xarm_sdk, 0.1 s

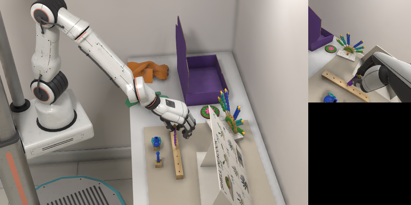R 467 -305 160, 7 6 -100, 93 -37 4, 15, tips 29 54 177, 30 79 176, 6 102 178, -17 103 172, -39 106 155. Base. Camera -169 -1510 1440, 32 70 -64, 90 -44 -3
arm.set_servo_cartesian([466.6, -305.0, 160.5, 177.5, -4.6, 68.3])
arm.set_gripper_position(95)
arm.move_thumb(29.3, 54.0, 176.9)
arm.move_index(29.7, 78.9, 176.1)
arm.move_middle(5.9, 102.0, 177.6)
arm.move_ring(-17.4, 102.9, 172.3)
arm.move_little(-39.3, 106.1, 155.2)
base.move(0.0, 0.0, 0.0)

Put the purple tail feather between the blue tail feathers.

arm.set_servo_cartesian([467.1, -305.4, 169.9, 177.4, -4.6, 68.3])
arm.set_gripper_position(2)
arm.move_thumb(32.4, 76.1, 168.5)
arm.move_index(28.0, 62.2, 168.9)
arm.move_little(-39.0, 106.5, 155.0)
base.move(-0.1, -0.1, 0.0)
